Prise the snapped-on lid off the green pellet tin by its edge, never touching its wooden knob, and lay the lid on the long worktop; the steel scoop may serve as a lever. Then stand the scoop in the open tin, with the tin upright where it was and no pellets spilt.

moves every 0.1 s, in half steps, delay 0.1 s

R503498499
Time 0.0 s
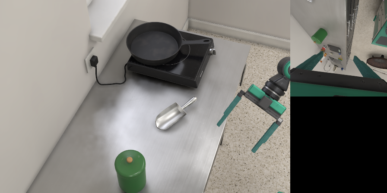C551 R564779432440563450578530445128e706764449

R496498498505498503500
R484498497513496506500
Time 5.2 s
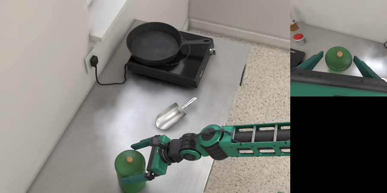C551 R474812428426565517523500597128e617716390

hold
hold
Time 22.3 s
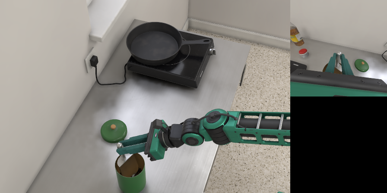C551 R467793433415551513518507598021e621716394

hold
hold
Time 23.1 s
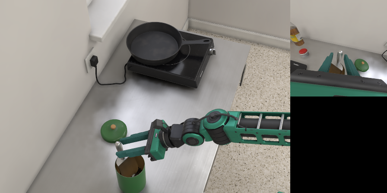C551 R468792433415551513519507598046e623716394

R549456489500500500523
R555438490
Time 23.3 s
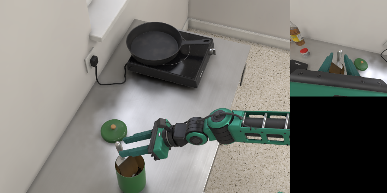C551 R473789432415551513518507598046e630715393

R554426492500500500540
R546422490501500498520
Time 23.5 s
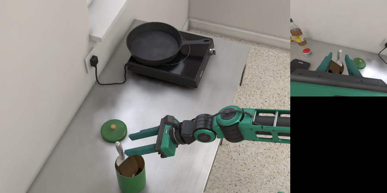C551 R478782431415551513519507598083e639715393

R536426493501500498510
R524442496
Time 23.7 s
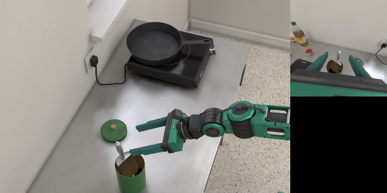C551 R483774430415551513518506598096e645716393

R514464498
R506482496
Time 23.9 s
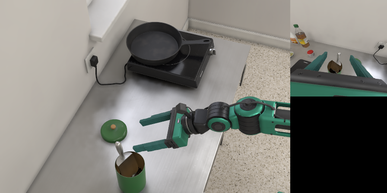C551 R485769430415551513519506598096e647716393

hold
hold
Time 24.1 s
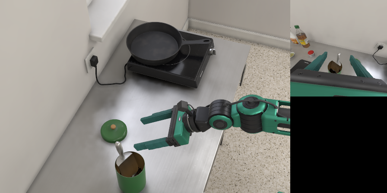C551 R485768430415551513519506598096e647716393

hold
hold
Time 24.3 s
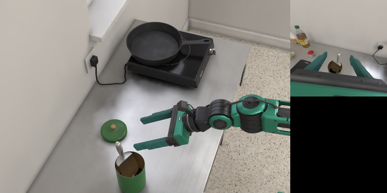C551 R485768430415551513519506598096e647716392

hold
hold
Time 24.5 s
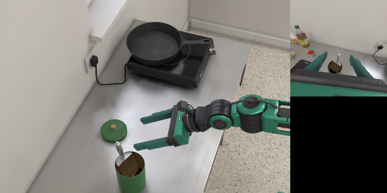C551 R485768430415551513519506598096e647716392

hold
hold
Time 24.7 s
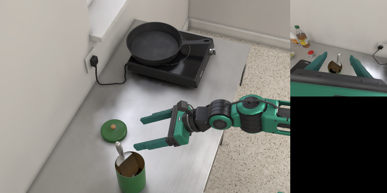C551 R485768430415551513519506598096e647716392

hold
hold
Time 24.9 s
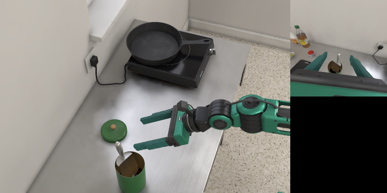C551 R485768430415551513519506598096e647716393

hold
hold
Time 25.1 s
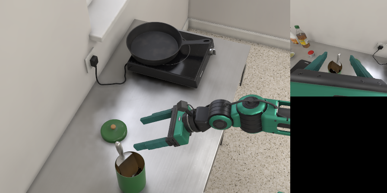C551 R485768430415551513519506598096e647716393

done
